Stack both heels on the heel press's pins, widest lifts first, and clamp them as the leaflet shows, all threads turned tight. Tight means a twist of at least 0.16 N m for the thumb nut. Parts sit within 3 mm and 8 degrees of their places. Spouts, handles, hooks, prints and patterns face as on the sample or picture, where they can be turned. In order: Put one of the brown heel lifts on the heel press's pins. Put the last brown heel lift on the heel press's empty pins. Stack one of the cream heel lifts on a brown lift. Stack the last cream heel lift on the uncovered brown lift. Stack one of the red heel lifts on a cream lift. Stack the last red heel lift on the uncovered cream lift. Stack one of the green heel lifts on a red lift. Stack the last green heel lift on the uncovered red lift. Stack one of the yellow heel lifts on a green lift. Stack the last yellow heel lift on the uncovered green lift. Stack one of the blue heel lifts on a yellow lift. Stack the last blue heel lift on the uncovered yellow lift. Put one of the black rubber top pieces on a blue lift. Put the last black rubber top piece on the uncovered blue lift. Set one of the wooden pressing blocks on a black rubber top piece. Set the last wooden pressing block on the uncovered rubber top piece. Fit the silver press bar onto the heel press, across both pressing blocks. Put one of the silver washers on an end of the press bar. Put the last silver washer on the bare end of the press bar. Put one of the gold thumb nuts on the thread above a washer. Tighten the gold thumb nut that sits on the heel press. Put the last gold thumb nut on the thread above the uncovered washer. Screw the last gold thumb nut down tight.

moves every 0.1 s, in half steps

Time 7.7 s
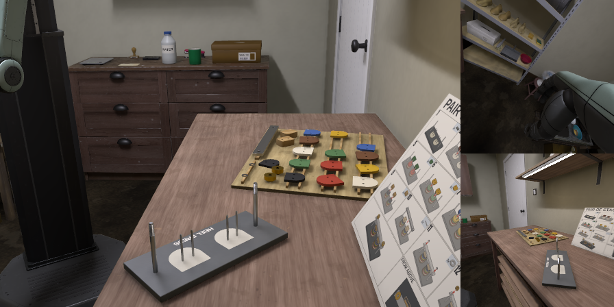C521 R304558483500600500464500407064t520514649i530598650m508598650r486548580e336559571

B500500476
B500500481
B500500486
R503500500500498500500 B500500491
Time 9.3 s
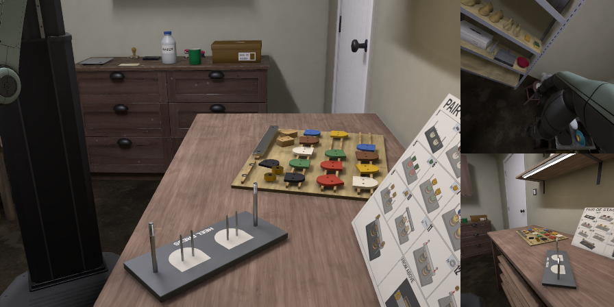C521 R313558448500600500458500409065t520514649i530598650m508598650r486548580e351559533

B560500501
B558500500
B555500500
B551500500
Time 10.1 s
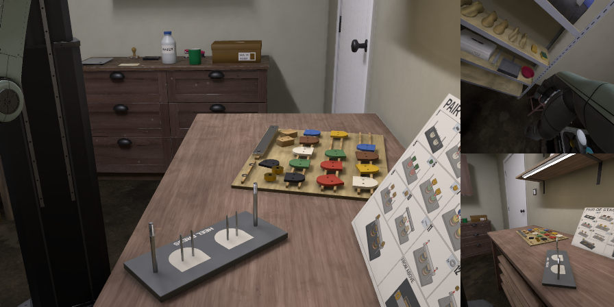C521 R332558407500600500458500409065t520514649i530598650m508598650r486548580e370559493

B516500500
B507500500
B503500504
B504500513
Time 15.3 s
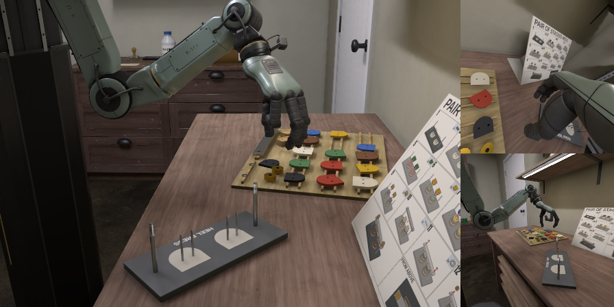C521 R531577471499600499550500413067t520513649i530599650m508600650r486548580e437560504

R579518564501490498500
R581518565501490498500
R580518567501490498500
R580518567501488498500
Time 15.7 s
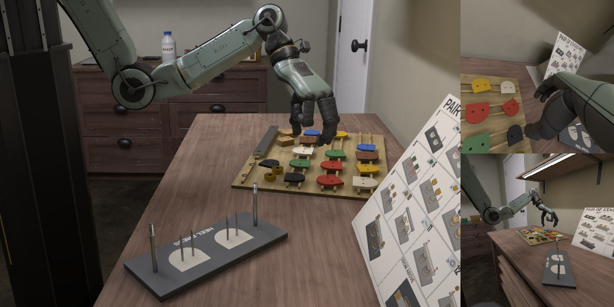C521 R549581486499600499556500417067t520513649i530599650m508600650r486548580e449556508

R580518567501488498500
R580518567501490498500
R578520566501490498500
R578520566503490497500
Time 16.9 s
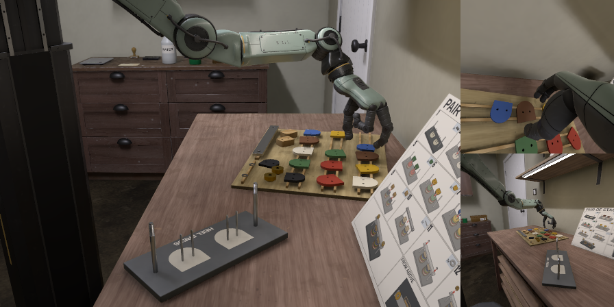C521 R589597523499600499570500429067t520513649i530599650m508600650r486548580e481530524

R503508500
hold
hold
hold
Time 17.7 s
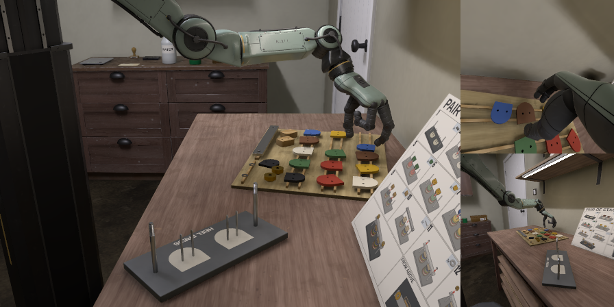C521 R589595523500600500572500431066t520513649i530599650m508599650r486548580e481531523

R504498498500486500500
R505504497500478500500
R505510497500472500500
R505512497501470498500
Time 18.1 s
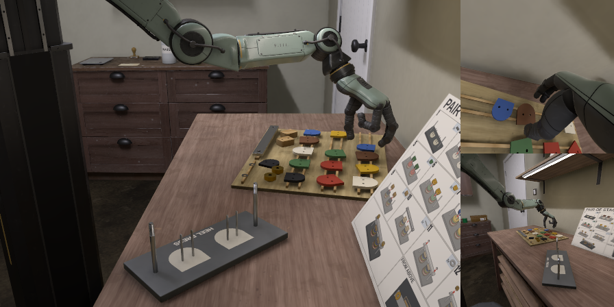C521 R591597523499600500583500445066t520513649i530599650m508599650r486548580e479533521

R507512498501474498500
R505512497498478499500
R503512500500484500500
R502508501501492498500
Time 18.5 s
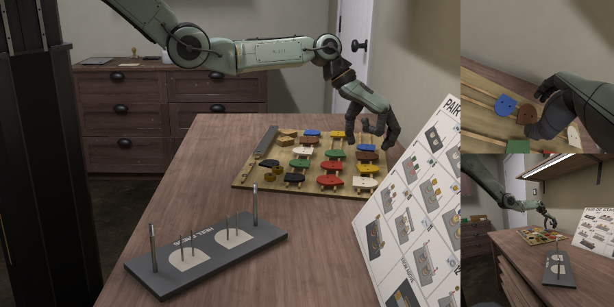C521 R592599522500600500591500458066t520513649i530599650m508599650r486548580e478535518

R500504500501496498500
R498504499500498500500
hold
hold
hold
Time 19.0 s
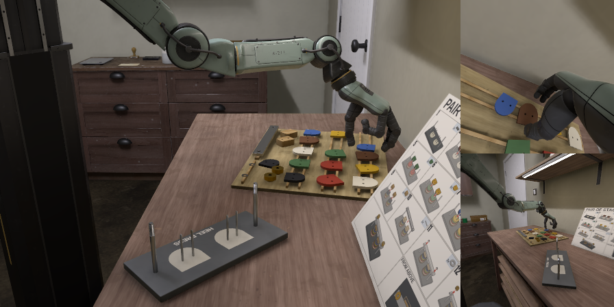C521 R592600522500600500591500459066t520513649i530599650m508599650r486548580e477536518

R500510500500498500500
R500520500
R498526499
R501528498
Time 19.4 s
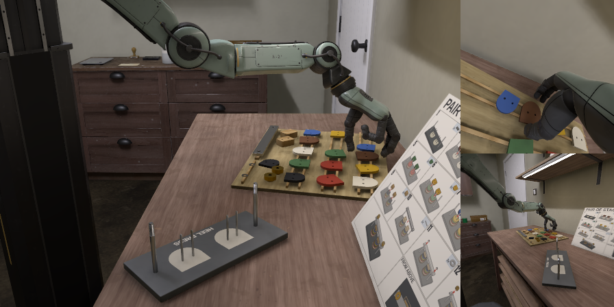C521 R592605522500600500592500460066t520513649i530599650m508599650r486548580e478535518

R500526500
R500518500
R498510499
hold
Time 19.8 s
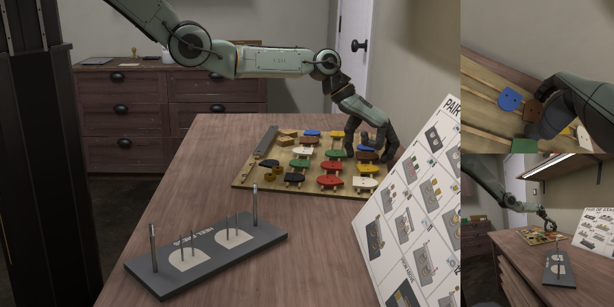C521 R592608522500600500592500460066t520513649i530599650m508599650r486548580e479534518

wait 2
Rt500502500i500498500m500498500
Rt500505500i500495500m500495500
hold
Rt500505500i500495500m500495500
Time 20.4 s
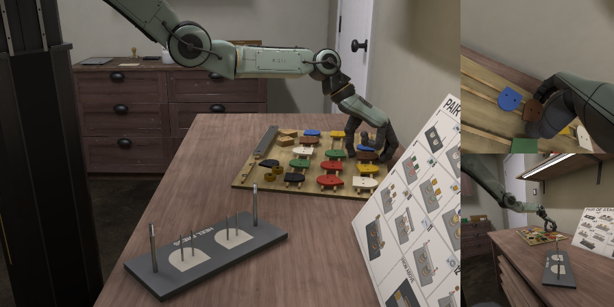C521 R592608522500600500592500460058t520517649i530594650m508594650r486548580e479534518

Rt500504500i500495500m500495500
Rt500504500i500495500m500495500
Rt500499500i500501500m500495500
Rt500501500i500499500m500499500
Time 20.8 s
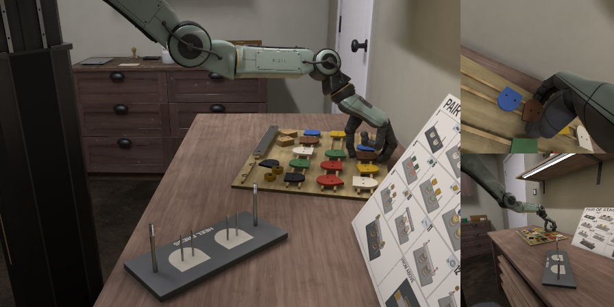C521 R592608522500600500592500460054t520518649i531592650m508590650r486548580e479534518

Rt500506499i500498499m500499499r500500499
Rt500511499i500495500m500498499r500500496
Rt501511499m500496499
Rt501511499i500494500m500495499r500500496
Ri499493499m500494499r500500497
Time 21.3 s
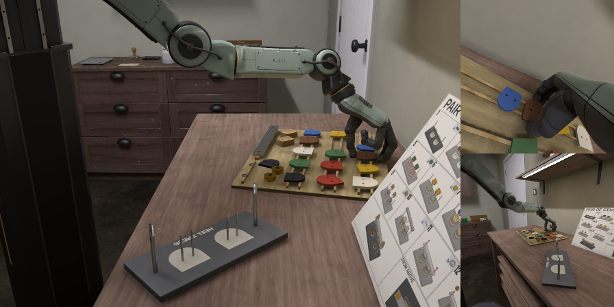C521 R592608522500600500592500460051t520520649i531592650m508590650r486548576e479534518

Rr500500497
Rr500501497
Rr500501497
R500492500e500492500
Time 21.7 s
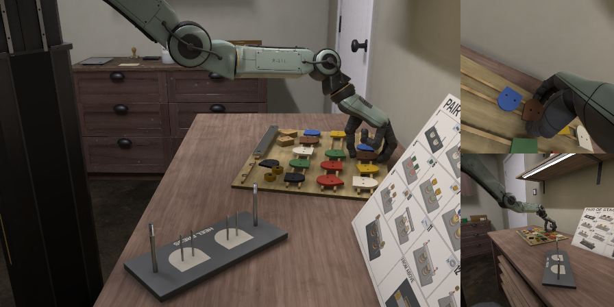C521 R592608522500600500592500460051t520520649i531591650m508589650r486549572e479534518

R500478500r500501497e500478500
R500462500e500466500
R499452502e498462499
R499452502r500501498e498462499
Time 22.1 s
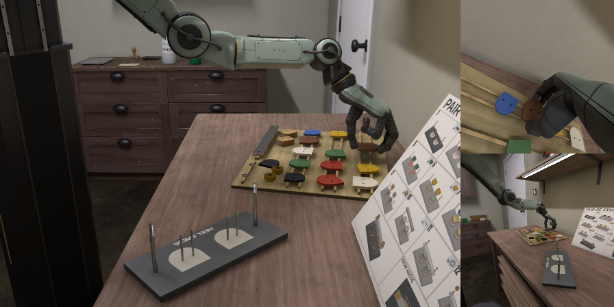C521 R592600522500600500592500460051t520520649i531591650m508589650r486550569e478528518

R500458500e498462499
R500462500e500462500
R500462500e500460500
R500460500e500460500
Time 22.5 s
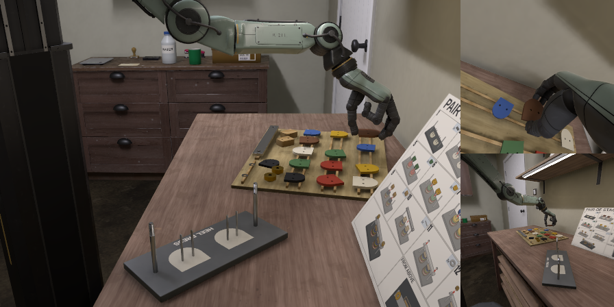C521 R592591522500600500592500460051t520520649i531591650m508589650r486551568e478519518

R500460500e501460498
R500462500e500460500
R500462500e500460500
R500468500e501460498
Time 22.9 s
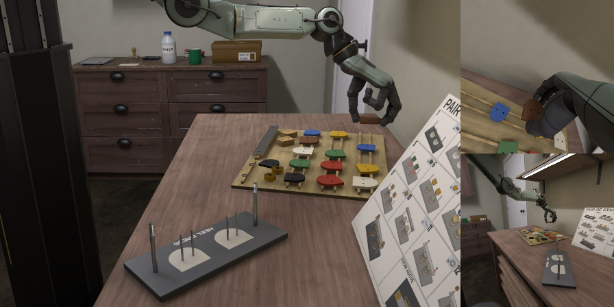C521 R592582522500600500592500460051t520520649i531591650m508589650r486551568e478511518

R498482499e503468500
hold
hold
hold
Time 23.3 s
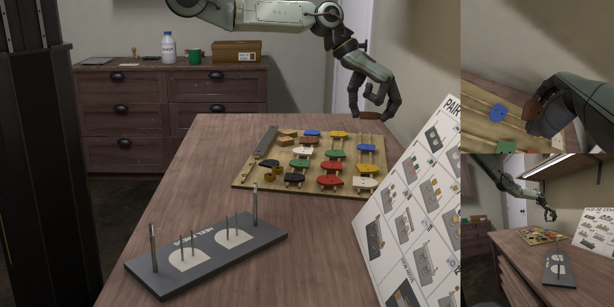C521 R592580522500600500592500460051t520520649i531591650m508589650r486551568e479506518

hold
hold
R491494498500494500500
R480486493500488500500
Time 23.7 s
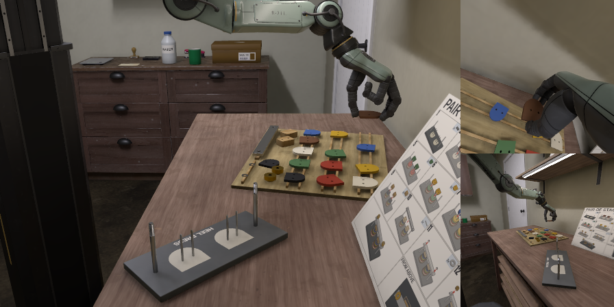C521 R590580522500600500593500463051t520520649i531591650m508589650r486551568e477508518

R466480484500484500500
R457474479500480500500
R449472474500474500500
R442472466500470500500
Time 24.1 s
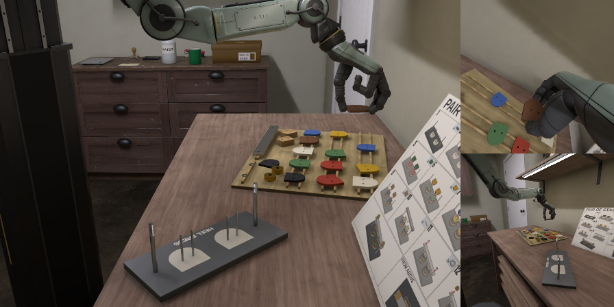C521 R580574517501600499598499479051t520520649i531591650m508589650r486551567e465518513

R438472459500468500500
R434472451500464500500
R431476442499462502500
R431478437500462503500
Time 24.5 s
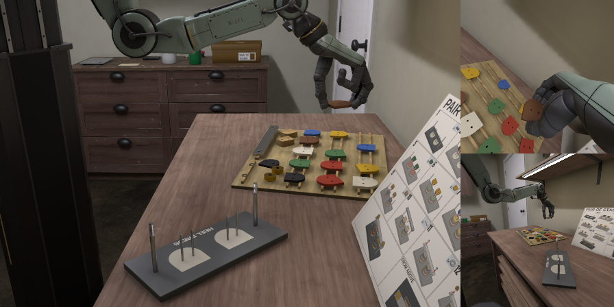C521 R565568505502600499600499507051t520520649i531591650m508589650r486551567e452526505

R433482434500462503500
R436488431499464502500
R437492426499464502500
R437494421500462503500
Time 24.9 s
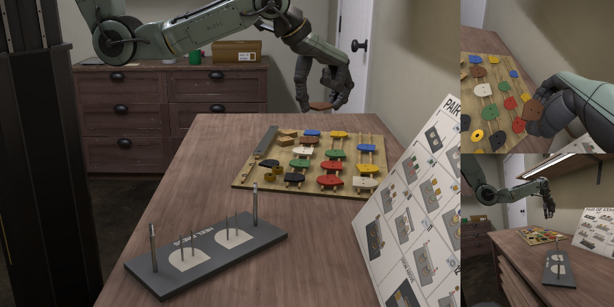C521 R551565490502600498594499535051t520520649i531591650m508589650r486551567e444529498

R438498416500462503500
R440504413499462502500
R443508413499462502500
R444510409499462502500
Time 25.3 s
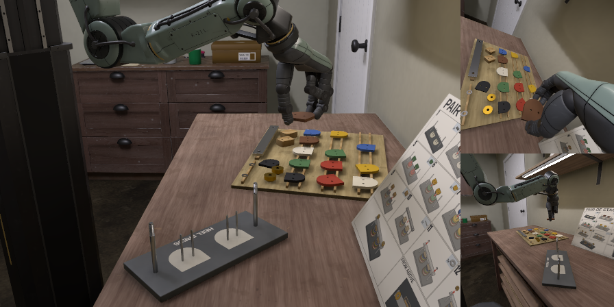C521 R538566471503600498579499561051t520520649i531591650m508589650r486551567e441529490

R447514406499462502500
R448520404497464503500
R451524404497464503500
R453526405497462503500
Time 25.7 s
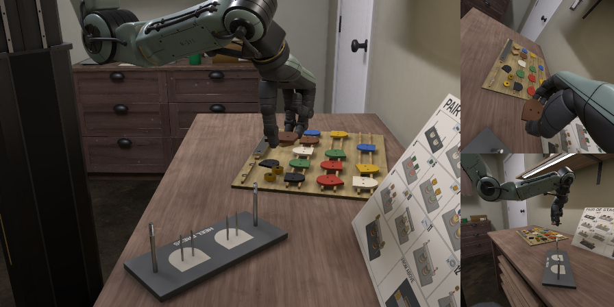C521 R527570450504600498559500581051t520520649i531591650m508589650r486551567e444525478

R457528407497462503500
R459532411497462503500
R462534416499464502500
R464534423497464500500
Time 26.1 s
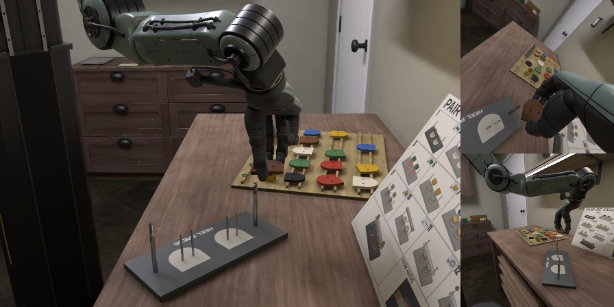C521 R519577432504600498536500593051t520520649i531591650m508589650r486551567e450516464

R467532434496464502500
R471532445496466502500
R473530455494468500500
R475528465494466500500
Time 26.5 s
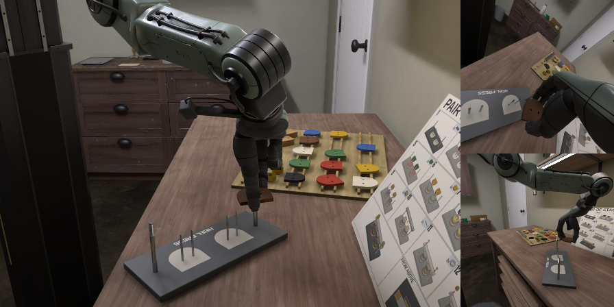C521 R511585418505600497507503600051t520520649i531591650m508589650r486551567e456505452

R476528476496466502500
R474524490496464502500
R475520505496462502500
R476514521496464502500
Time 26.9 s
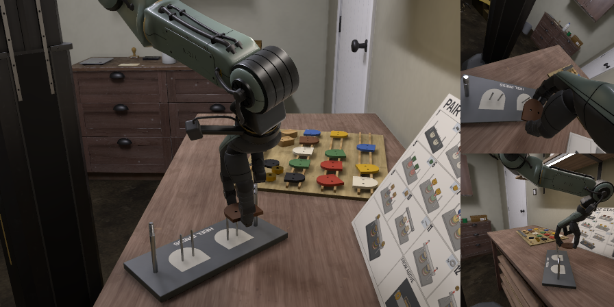C521 R506590417506600496478505597051t520520649i531591650m508589650r486551567e460499448

R476510537496466502500
R476506546497472500500
R483502544499478502500
R488504532499486502500
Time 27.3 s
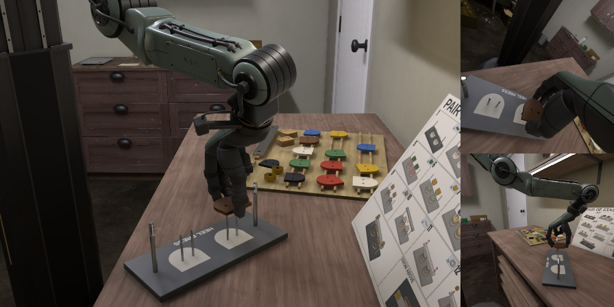C521 R501591426506600495459507591051t520520649i531591650m508589650r486551567e455511460

R494506519499492502500
R495506509
R499502504
hold
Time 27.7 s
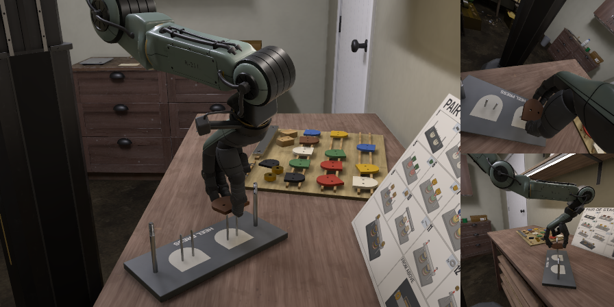C521 R500592428506600495457507590051t520520649i531591650m508589650r486551567e454513463

hold
hold
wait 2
R503506500
R506510500
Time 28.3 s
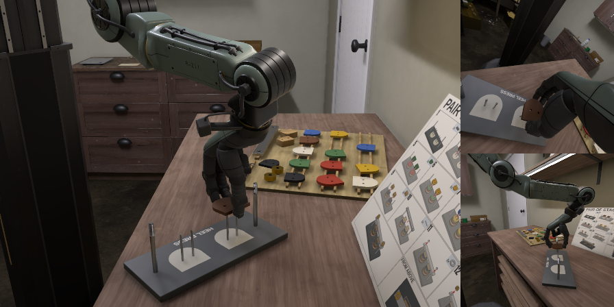C521 R501593428506600495457507590051t520520649i531591650m508589650r486551567e454513462

R504510498
R504510498
R501512498
R500516500
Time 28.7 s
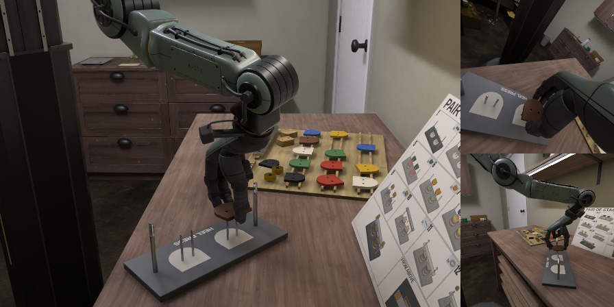C521 R501596428506600495457507590051t520520649i531591650m508589650r486551567e456511461

R499524502
R500532500
R501536498
R500536500
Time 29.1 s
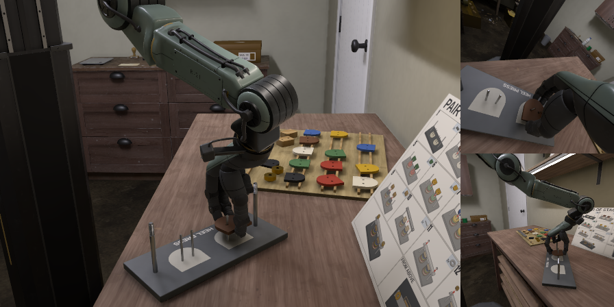C521 R501604428505600495457507590051t520520649i531591650m508589650r486551567e459507458

R500530500
R500522500
R500510500
hold
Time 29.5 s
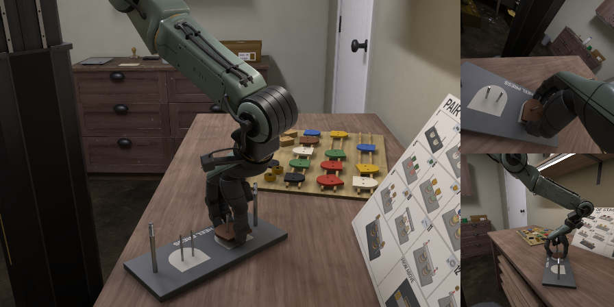C521 R501606428505600495457507590051t520520649i531590650m508589650r486551567e464500454

hold
Rt500509499i500496500m500497499
Rt500503500i500499500m500499500
Rt500499500i500501500m500501500
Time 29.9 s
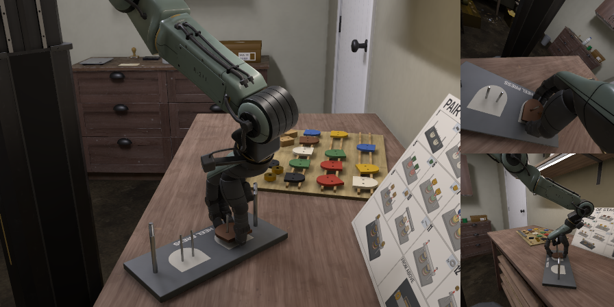C521 R501606428505600495457506590051t519519649i531590650m508589650r486551567e464500453

hold
R500508500i500502500m500501500
Rt501500500m500502500
Rt500498500i500505501m500503500
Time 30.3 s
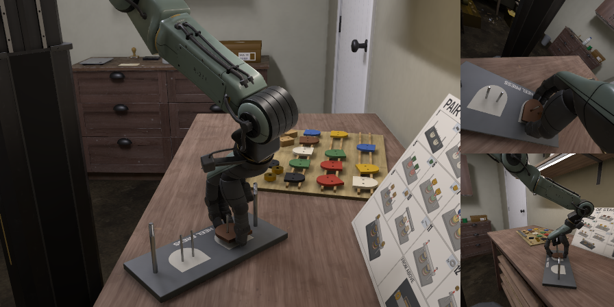C521 R501607428505600495457506590054t519517649i531591649m508591650r486551567e464500453

Rt500494500i500510501m500508500r500499503
Rt500494500i500512501m500509500r500499506
Rt500498500i500513501m500506500r500499508
Ri500512501r500499507
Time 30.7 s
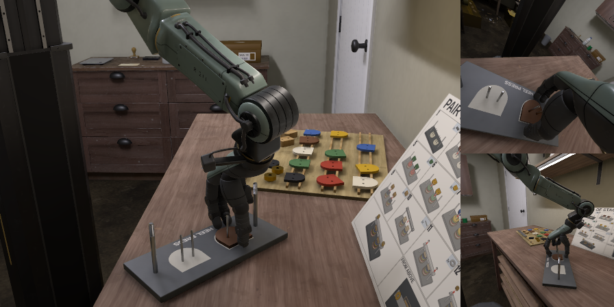C521 R501606427505600495457507590066t519512649i530596650m508599650r486550574e464499453

Ri500511500r500499506
Ri501510500r500499504
R500504503498500496500t500501500
R500496503497502495500
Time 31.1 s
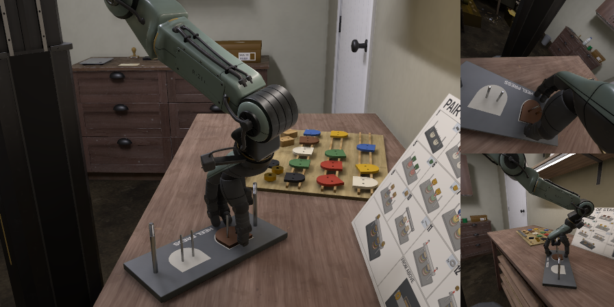C521 R502606428506600495457507590069t519513649i531605650m508599650r486549579e463502455

R499490502
R499482502495502496500i500497500
R499474502495504493500i500493500
R499468504495506493500i500493500
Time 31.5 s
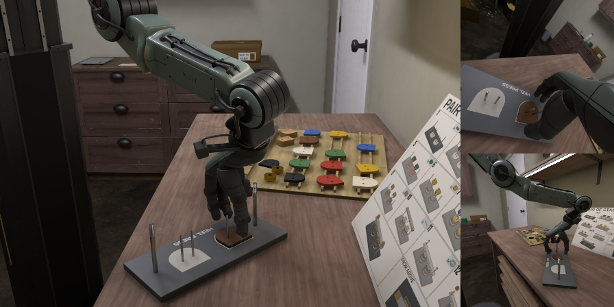C521 R502601428510599492460511591067t519514649i531602650m508599650r486549579e455512462

R499464504495508493500
R502460507497512492500
R504450514498520490500
R506440521499526489500
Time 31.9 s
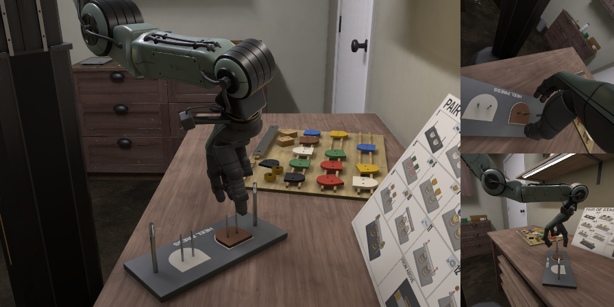C521 R503591430515598488472516595066t519514649i531599650m508599650r486549579e447520468

R509442529502530491500
R515452537505534494500
R521468545510536495500
R525482551511536496500
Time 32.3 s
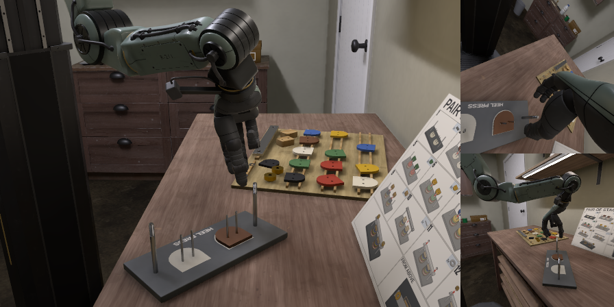C521 R506582439516598487499513599066t519514649i531599650m508599650r486549579e441525474

R526494555511536499500
R528500559513534501500
R530504563513534503500
R531506565512536505500
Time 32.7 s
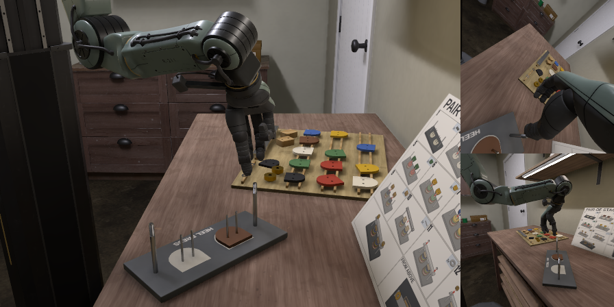C521 R513582452511599492525505597066t519514649i531599650m508599650r486549579e438528480

R534506567512536505500
R534506570510534506500
R535506573508534507500
R535508576506536502500
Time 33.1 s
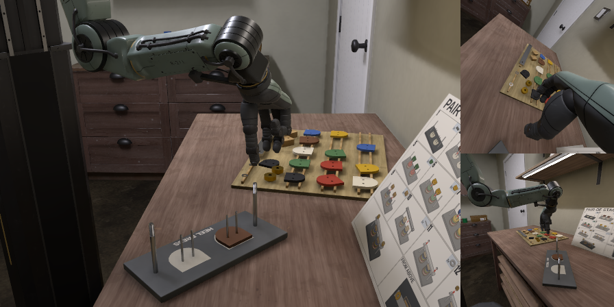C521 R520584468504600496551501586066t519514649i531599650m508599650r486549579e436530487

R536508577503538500500
R535508578503538500500
R535506578504536498500
R535508576503536497500
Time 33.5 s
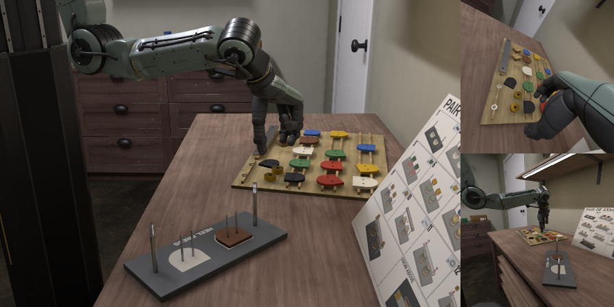C521 R528585486502600497573500568066t519514649i531599650m508599650r486549579e430533496

R535508576503538497500
R534506577503538497500
R535506576501536498500
R535506573501536498500
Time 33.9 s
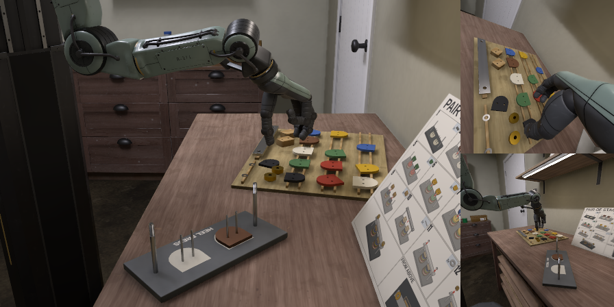C521 R536587503502600498590500544066t519514649i531599650m508599650r486549579e426535503

R533508571501538498500
R533508571501538498500
R533506571501536498500
R532506570501536498500
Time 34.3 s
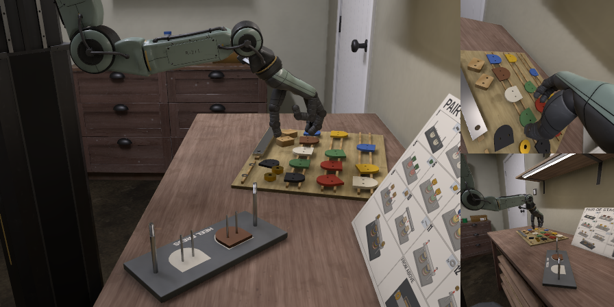C521 R543588518501600498599499517066t519514649i531599650m508599650r486549579e427535507

R530506569501538498500
R531506567501538498500
R531506567501536498500
R531506567503536500500
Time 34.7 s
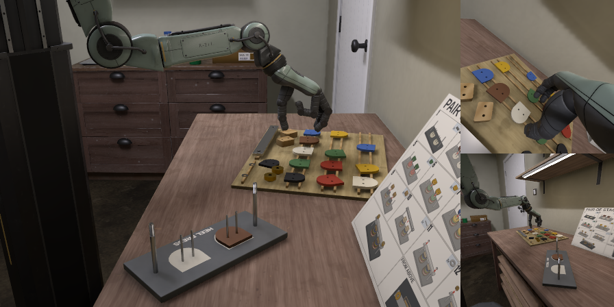C521 R550590534501600499599499488066t519514649i531599650m508599650r486549579e434533513

R530506566503538500500
R531506565501538498500
R530510563500536500500
R527516561502534501500
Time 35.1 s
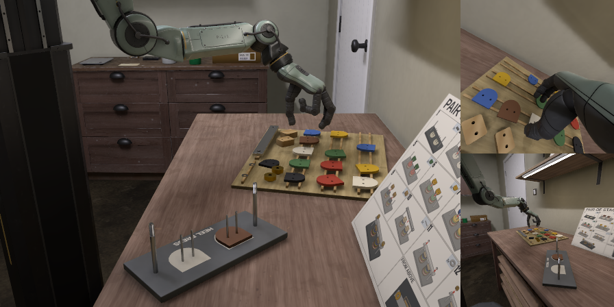C521 R556592548500600499592499460066t519514649i531599650m508599650r486549579e446528523

R525524551502530501500
R520528538502524501500
R511524523501514498500
R504520511
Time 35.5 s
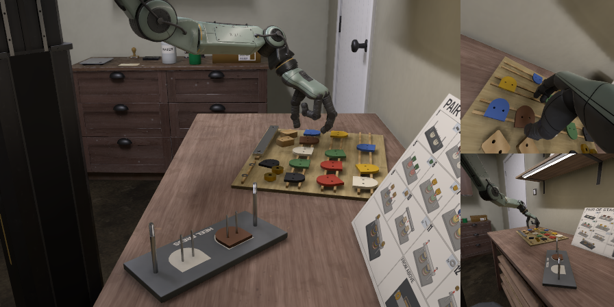C521 R560598556500600500585500447066t519514649i531599650m508599650r486549579e456521531

R499514502500502500500
R500506500
R502502501
hold
